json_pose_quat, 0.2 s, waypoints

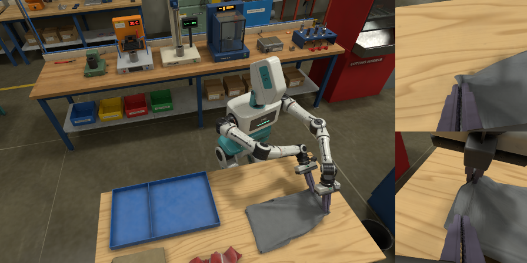R 585 70 71, 74 -9 -67, -12 -99 1, 4. L 710 38 71, 42 -11 -90, -25 -97 0, 5. Base. Camera 975 -870 1386, -64 31 -70, 47 88 -4
{"right": {"position": [0.585, 0.070, 0.071], "rotation": [0.027, 0.912, -0.053, 0.405], "gripper": 0.004}, "left": {"position": [0.710, 0.038, 0.071], "rotation": [0.030, 0.968, -0.122, 0.218], "gripper": 0.005}, "base": [0.000, 0.000, 0.000]}

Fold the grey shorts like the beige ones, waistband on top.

{"right": {"position": [0.576, 0.054, 0.104], "rotation": [0.026, 0.912, -0.053, 0.406], "gripper": 0.000}, "left": {"position": [0.701, 0.024, 0.104], "rotation": [0.029, 0.968, -0.122, 0.216], "gripper": 0.003}}
